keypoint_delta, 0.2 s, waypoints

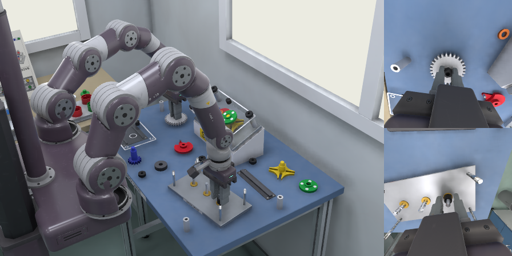R 41 959 1112, 0 100 1, 64 0 -77, 29. L -107 967 1618, 1 100 0, 60 0 -80, 19. Base. Camera 998, -2 54 84, 100 4 0

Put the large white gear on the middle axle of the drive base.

R501475501498500498498499498 L499464498489500516511500486 B500500500
